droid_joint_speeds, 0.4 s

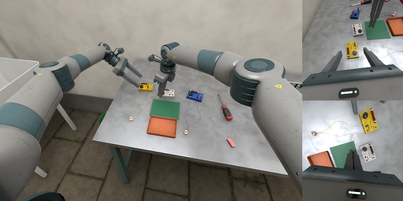R joints 90 -10 -105 46 -77 71 -18, 721 155 69, 5 14 -99, 95 -30 0, 3. L joints 76 36 -81 37 129 -74 93, 802 314 68, 15 -70 -70, -98 -21 0, 88. Torso joints 683. Camera 136 27 611, 68 21 -71, 30 -95 0

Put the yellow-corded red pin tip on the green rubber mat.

[-0.07, -0.22, -0.18, -0.27, -0.02, 0.39, -0.04, 1.00, 0.12, 0.30, 0.05, 0.40, -0.05, -0.07, 0.22, 0.31, 0.000]
